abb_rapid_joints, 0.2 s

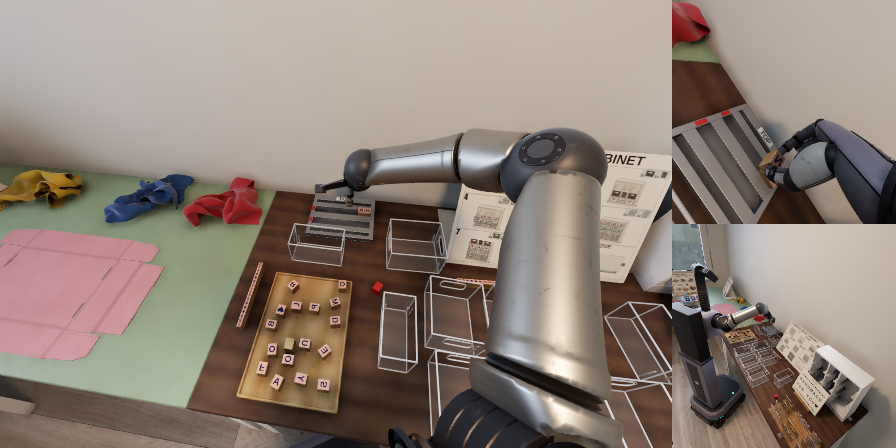R joints 124 39 32 91 74 40 -102, 608 -241 108, 3 -1 -100, 95 -31 3, 9, tips 13 24 104, 13 54 105, 6 38 53, -9 36 47. Torso joints 702. Base. Head -20 49. Camera 124 -28 611, 62 -22 -76, -34 -94 0
MoveAbsJ [124.1,39.4,32.0,90.8,74.2,39.9,-101.5], vmax, fine, tool0;
g_MoveTo 8.8;
Set_thumb [12.9,24.5,104.2];
Set_index [12.6,54.1,105.2];
Set_middle [5.9,37.7,52.9];
Set_ring [-8.6,35.9,46.6];
Set_torso [701.7];
Set_base [0.0,0.0,0.0];
Set_head [-20.0,49.0];

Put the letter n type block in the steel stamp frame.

MoveAbsJ [114.0,34.0,32.4,78.8,73.8,39.4,-93.8], vmax, fine, tool0;
g_MoveTo 0.0;
Set_thumb [13.8,35.8,101.2];
Set_index [14.6,42.9,102.1];
Set_middle [5.9,37.8,52.9];
Set_ring [-8.6,35.9,46.5];
Set_base [0.0,0.1,0.0];
Set_head [-19.8,49.0];
